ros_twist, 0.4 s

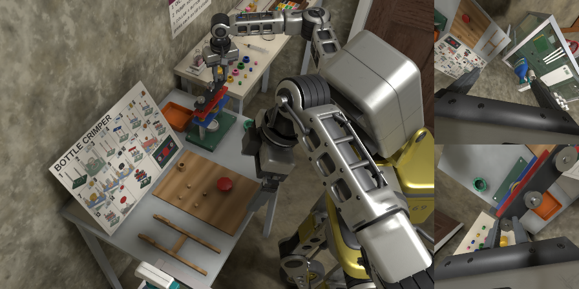R 350 -546 1003, 0 0 -100, 94 33 0, 25. L 316 119 1349, 29 -1 -96, 0 100 -1, 110. Base. Camera 386 533 1953, -1 -63 -78, -100 3 0

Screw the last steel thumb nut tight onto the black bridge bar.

right_twist: {linear: {x: -0.001, y: 0.001, z: 0.000}, angular: {x: 0.00, y: 0.00, z: -0.48}}
right_gripper: {position: 0.012}
left_twist: {linear: {x: 0.000, y: 0.000, z: 0.000}, angular: {x: 0.00, y: 0.00, z: 0.00}}
left_gripper: {position: 0.110}
cmd_vel: {linear: {x: 0.000, y: 0.000}, angular: {z: 0.000}}
